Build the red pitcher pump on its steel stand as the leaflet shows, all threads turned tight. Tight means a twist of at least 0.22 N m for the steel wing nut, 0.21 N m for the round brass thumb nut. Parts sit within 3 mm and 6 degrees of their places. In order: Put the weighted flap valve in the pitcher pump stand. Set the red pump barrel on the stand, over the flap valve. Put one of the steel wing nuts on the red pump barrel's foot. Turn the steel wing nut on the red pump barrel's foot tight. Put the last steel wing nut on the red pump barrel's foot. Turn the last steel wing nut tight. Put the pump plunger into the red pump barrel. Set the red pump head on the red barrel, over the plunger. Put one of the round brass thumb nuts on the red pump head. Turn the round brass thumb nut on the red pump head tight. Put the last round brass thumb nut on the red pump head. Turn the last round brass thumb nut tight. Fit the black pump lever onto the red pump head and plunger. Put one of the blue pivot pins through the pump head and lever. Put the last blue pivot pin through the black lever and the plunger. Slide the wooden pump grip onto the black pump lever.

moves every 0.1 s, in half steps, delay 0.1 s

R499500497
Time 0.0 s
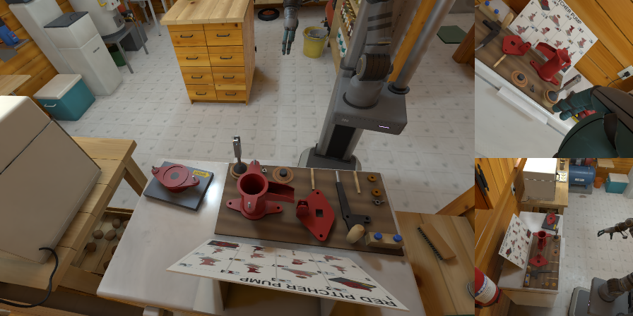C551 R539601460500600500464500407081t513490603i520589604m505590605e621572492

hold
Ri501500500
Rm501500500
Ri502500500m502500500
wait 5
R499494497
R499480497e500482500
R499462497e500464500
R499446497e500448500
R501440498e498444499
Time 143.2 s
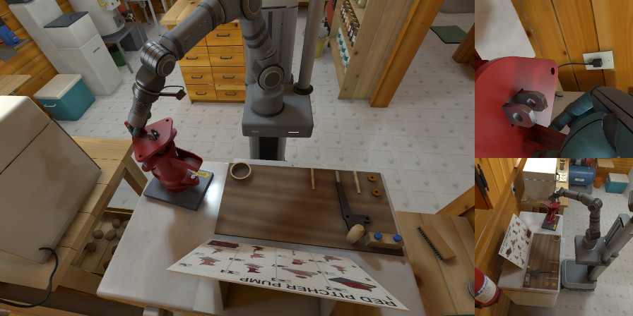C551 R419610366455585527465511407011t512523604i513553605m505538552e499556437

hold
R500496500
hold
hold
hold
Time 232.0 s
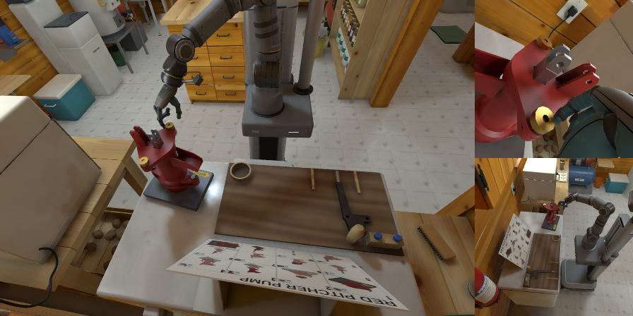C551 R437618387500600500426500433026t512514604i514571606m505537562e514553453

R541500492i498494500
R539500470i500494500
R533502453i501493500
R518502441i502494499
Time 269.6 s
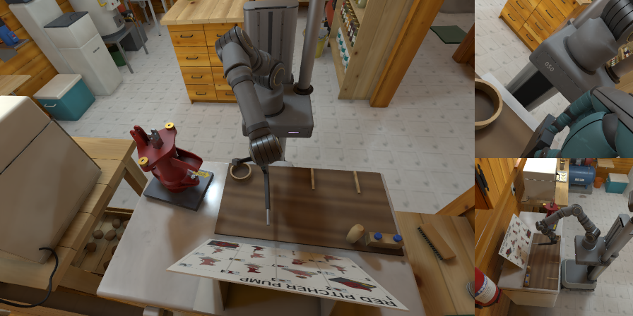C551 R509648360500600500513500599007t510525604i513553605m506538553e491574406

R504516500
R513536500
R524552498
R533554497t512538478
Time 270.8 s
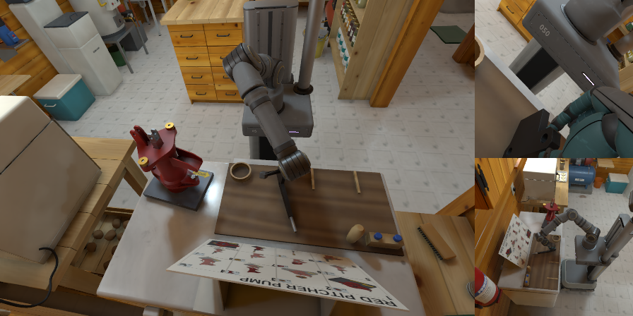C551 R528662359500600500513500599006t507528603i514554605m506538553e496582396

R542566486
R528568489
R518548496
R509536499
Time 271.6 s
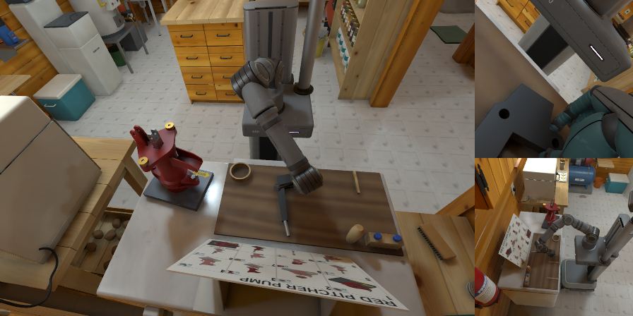C551 R536676357500600500513500599006t506527603i513554605m506538553e501591389

hold
Rt509529487i506468484
Rt503511497i502488496
Rt500500499i500501500
Rt500500499i500502500
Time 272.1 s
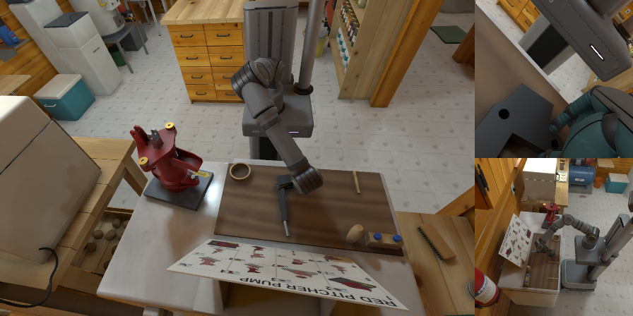C551 R536676357500600499513501599007t506525603i514554605m506538553e501591389

Rt500499499i499502500
Ri500502500
Rt502494500i500506500m500500501
Rt505489501i500511500m500499505
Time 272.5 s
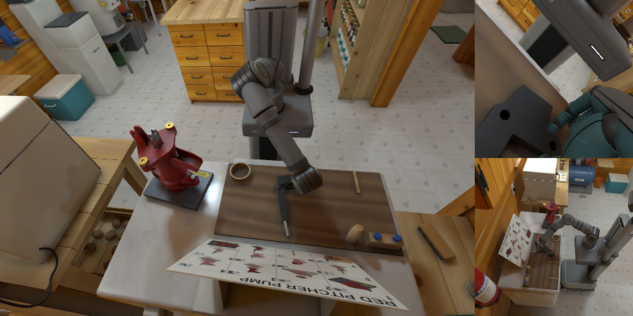C551 R536676357500600499513501599011t506523602i513556605m506538553e501591389

Rt505491502i499512500m500499506
Rt504495502i499510500m499499506
R500496500t502499501i499505500m499500505
R498482499i500499500
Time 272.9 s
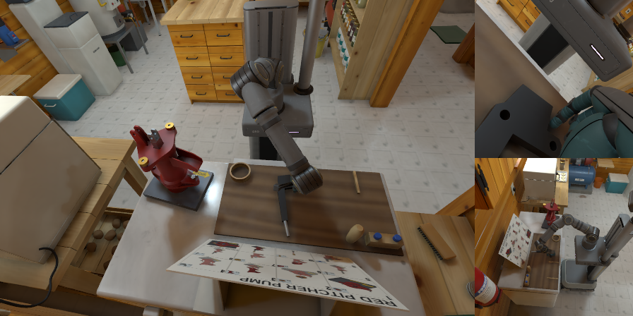C551 R536676357500600499513501599026t511514604i513569605m505536560e501591389

R498466499t501501500i500496500
R498454499i500494500
R499452502
R500466500
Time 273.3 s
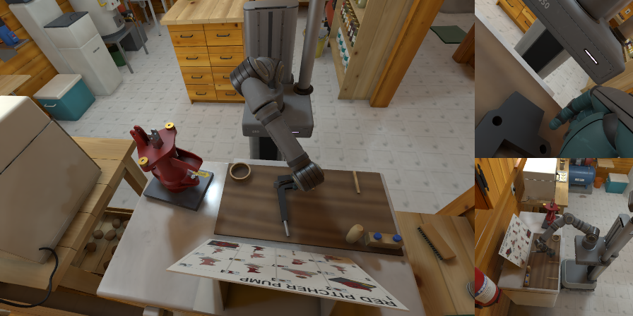C551 R536671357500600499513501599023t512515604i512565605m505537562e501588390

R500482500
hold
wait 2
Rt500499500i500501500m500500501
Rt500494501i501507501m500501510
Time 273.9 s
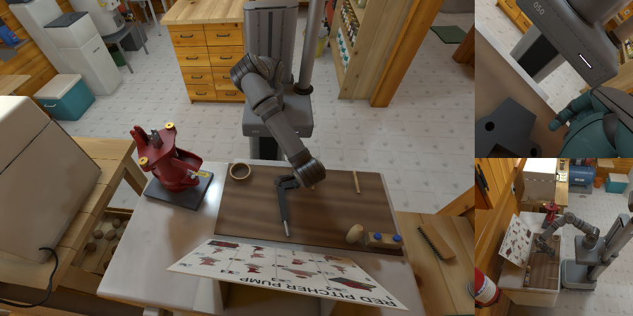C551 R536668357500600499513501599023t512515604i512564605m505537562e501586392

Rt500485501i502516501m499509527
Rt501479499i505519500m499533539
Rt501480498i506517498m501551532
Ri505510498m501538517
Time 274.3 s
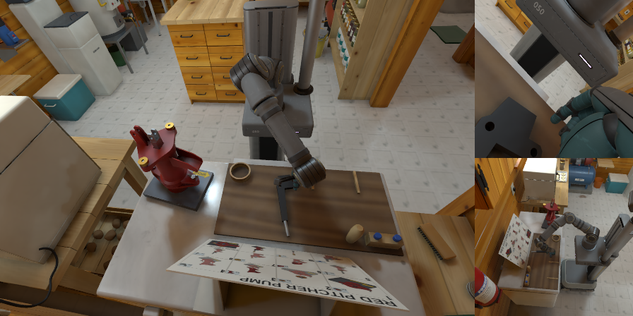C551 R536668357500600499513501599047t512502605i515579606m504545589e501586392

Rm502524502
Rm501510499
Ri501501500
Rm500503500
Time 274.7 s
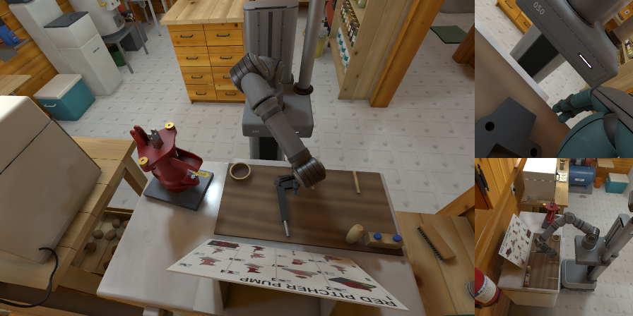C551 R536668357500600499513501599081t513490603i519589604m505586605e501586392

hold
R496498499500508500500t500510501i500495501m500494500
R493498497500520500500t500515501i500490501m500488500
R485498494500540500500t500515501i500488501m500488500
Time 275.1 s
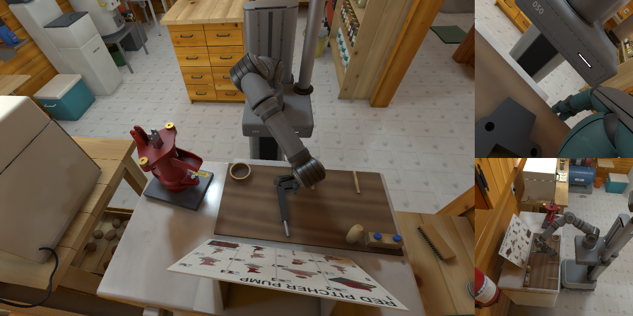C551 R536668357500600499515501599078t513495604i520585606m506586605e501586392

R478496492500562500500t500512500i500492499m500488500
R470496489501582498500t500505500i500492499m500488500
R466494487501596498500t500506500i500491500m500495500
R465494485501602498500i500496500m500495500
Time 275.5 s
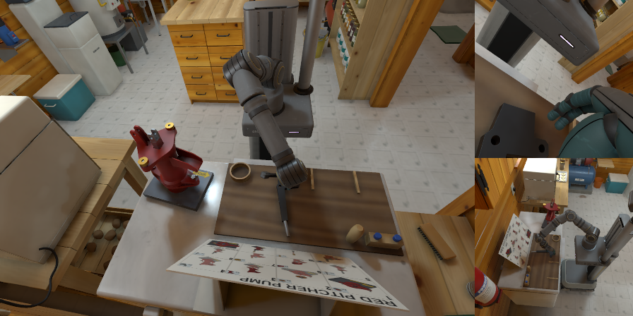C551 R532667355500600499549501587051t513508605i520573605m506571605e496585394

R465494485500604500500i500496500m500497500
R465494485500604500500t500504500
R465496485500604500500t501516497i499492499m500492498
R465496485500602500500t500502500i500498500m500498500
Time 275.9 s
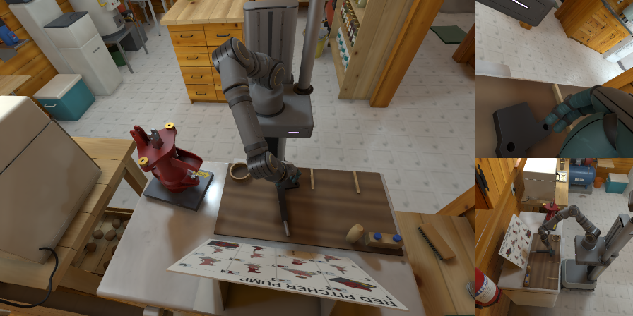C551 R527666353499600500590501544042t513513605i520568605m506567605e489580402

R467496485500598500500t499497500m500501500
R470496489500584500500i501503500
R478496492500564500500
R485496494500542500500t500498500
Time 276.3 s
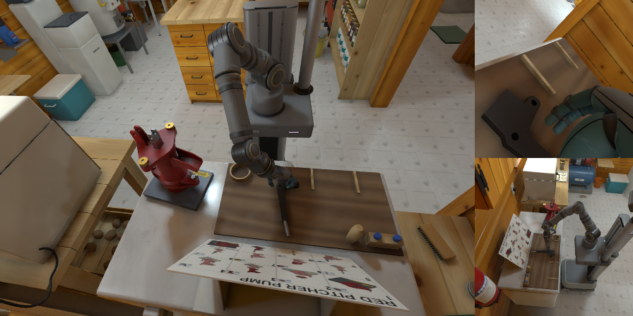C551 R522666351499600500600501491040t513513604i520566605m506566605e486573411

hold
hold
R498500499
hold
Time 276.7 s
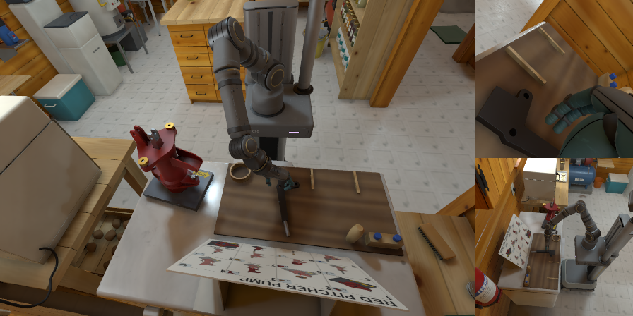C551 R520666350499600500598501478042t513512604i520567605m506567605e486571414

hold
R507500492500486500500
R514498486500472500500
R518500481500464500500
R518500481500464500500
R513500488500474500500
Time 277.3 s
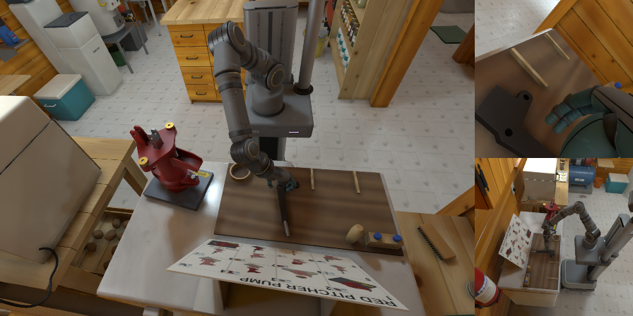C551 R522665348499600500599501490042t513512604i520567605m506567605e486573411

R507500494
hold
hold
hold
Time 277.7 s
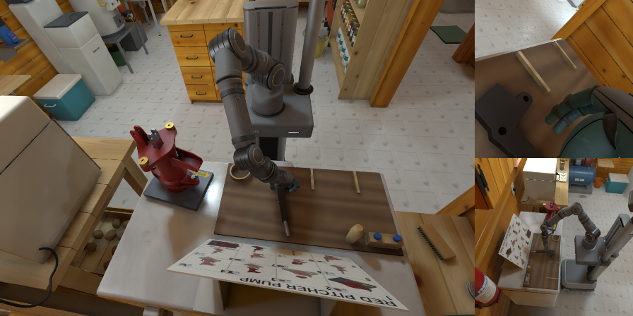C551 R524666347499600500600501501042t513512604i520567605m506567605e487576408

R500516500499500497500
R501532498
R500546500
R500548500
R500542500
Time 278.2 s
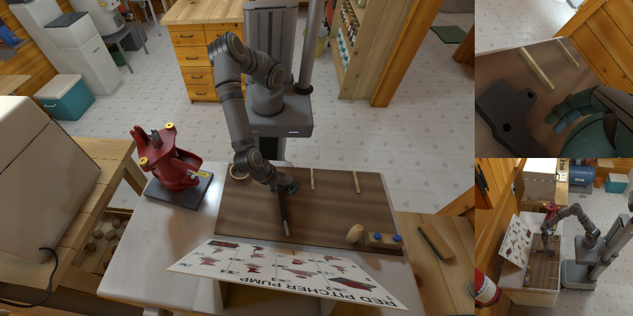C551 R524670347500600500600500501042t513512604i520567605m506567605e485578406

R500532500
R498518499
R500508500
hold
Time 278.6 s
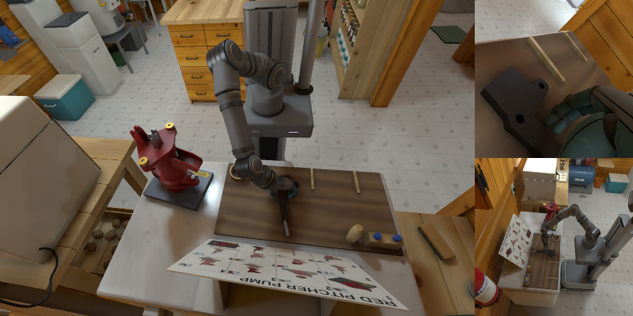C551 R524676347500600500600500501042t513512604i520567605m506567605e484581404

hold
Rt500503500i500497500m500498500
Rt500505500i500495500m500495500
Rt500505500
Rt500504500i500495500m500495500
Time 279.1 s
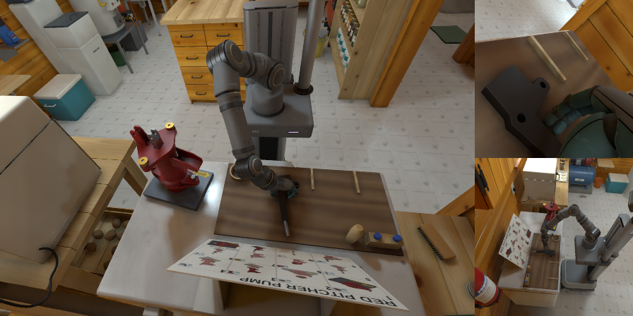C551 R524676347500600500600500501038t513514604i520565605m506565605e484581404

Rt500504500i500495500m500495500
Rt500504500i500495500m500495500
Rt500504500i500495500m500495500
Rt500504500i500495500m500495500
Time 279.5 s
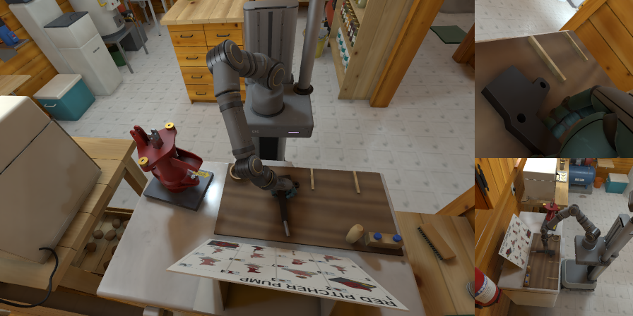C551 R524676347500600500600500501027t513519604i520558605m505558605e484581404

Rt500504500i500495500m500495500
Rt500504500i500501500m500501500
Rt500506499i499497499m500498499
Rt501516495i498492497m499493497
Rt502525490i498486495m499487494
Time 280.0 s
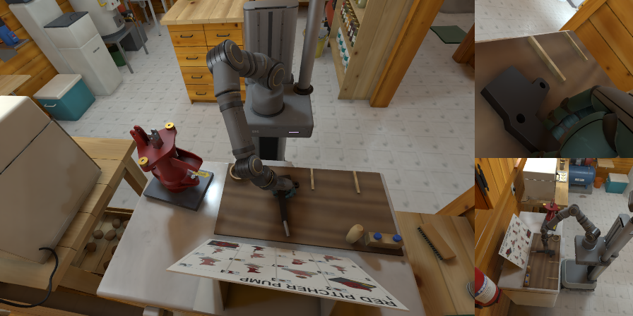C551 R524676347500600500600500501021t513522605i520556605m506556605e484581404

Rt503526489i498485495m499486494
R500496500t503526489
R500482500t503526490
R498464499
R498448499
R496440499
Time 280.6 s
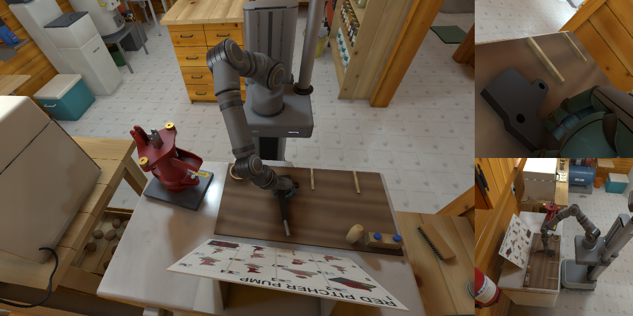C551 R524674347500600500600500501018t513524604i520555605m505554605e485580405

R489436489497504503500
R478432474493510506500
R453422450488518515500
R430410431481528521500
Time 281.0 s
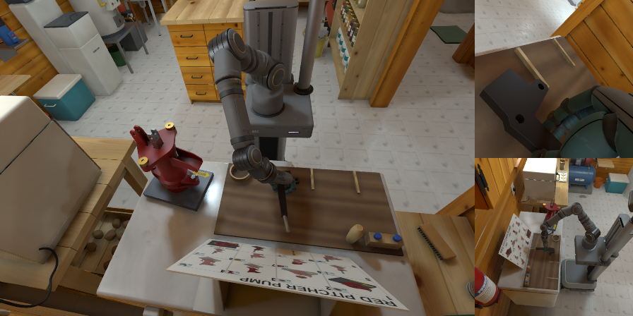C551 R522664345498600498600501499018t513524604i520555605m505554605e486575408

R412396422475534527500
R402388420471540532500
R393386421468544535500
R388390423466546539500
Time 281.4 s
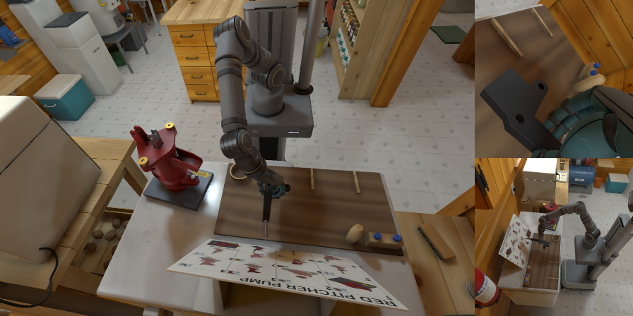C551 R509649333483598487597514480018t513524604i520555605m505554605e491569413

R382396428464548540500
R377400434459548540500
R369402444453544540500
R365402455448540540500
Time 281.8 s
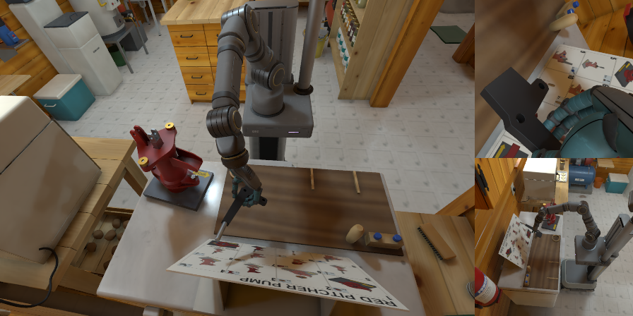C551 R489631320458588477583527451018t513524604i520555605m505554605e497564416

R360402464446538542500
R359404470443536543500
R361402482440530541500
R370398494440522541500
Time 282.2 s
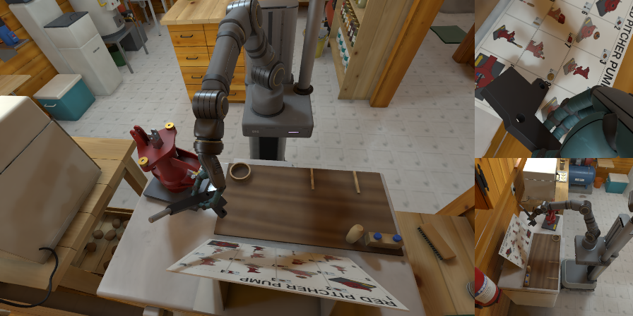C551 R465615313433566466563526426018t513524604i520555605m505554605e500561420

R379396514440512539500
R389396529443502538500
R391392544441496538500e436502572
R392384553438490539500e423512580
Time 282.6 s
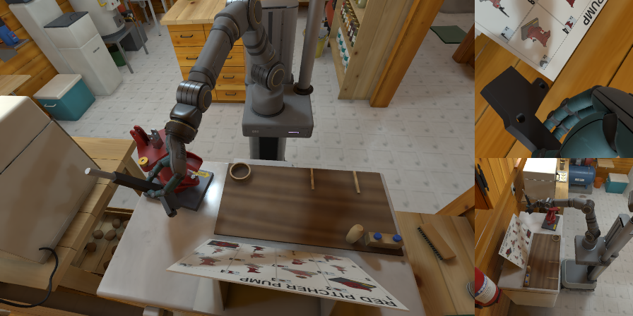C551 R444598313418536455551511415018t513524604i520555605m505554605e498559426

R398378562438484539500e418524582
R406378569441480538500e414536581
R414392585446472535500e416546586
R426410605451464535500
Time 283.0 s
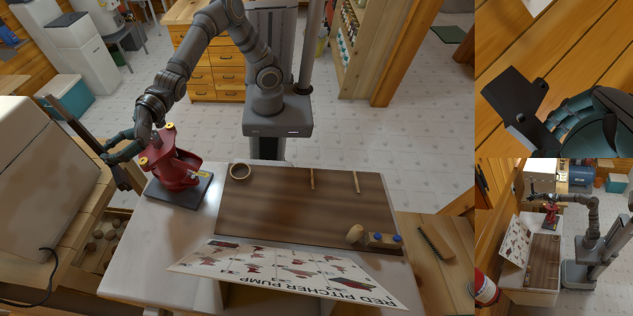C551 R427578321418501443557494418018t513524604i520555605m505554605e485562439

R445452618463458529500
R463500621477456521500
R477544628489452513500t501526489
R485574637497448507500
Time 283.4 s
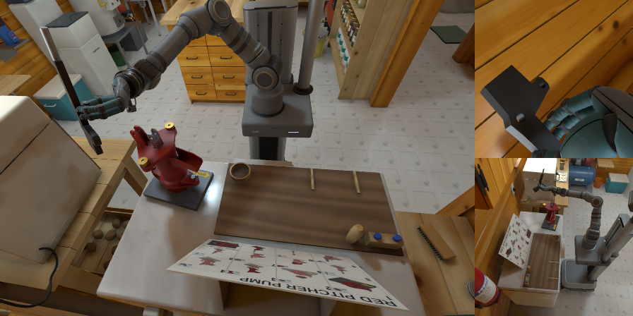C551 R417566339434473430574487434018t513524604i520555605m505554605e475569452

R487586647500448506500
R489588648502450505500e469550553
R492576628502460505500
R496560597501470503500
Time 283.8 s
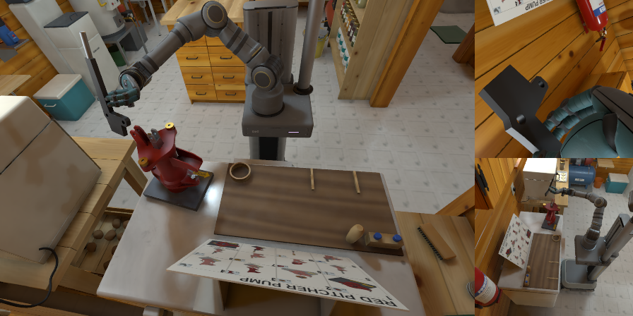C551 R416578362458469415590490459018t512524604i520554605m505554605e471575462

R497538559
R499520525500492500500
hold
R501500498
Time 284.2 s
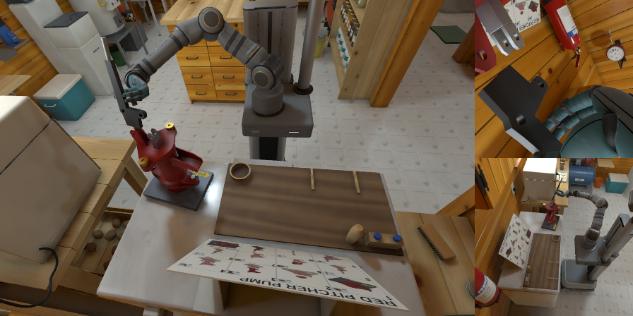C551 R415586375470469410595491471018t511523604i520554605m505554605e469580466

Rt504526490
hold
hold
hold
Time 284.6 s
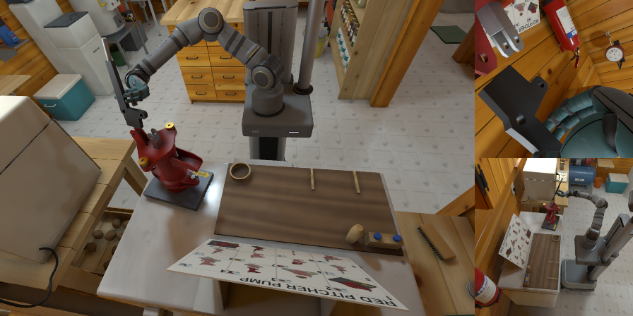C551 R415587376470469410595492471018t512523604i520554605m505554605e469580466

R501498496
R502498494
hold
hold
hold
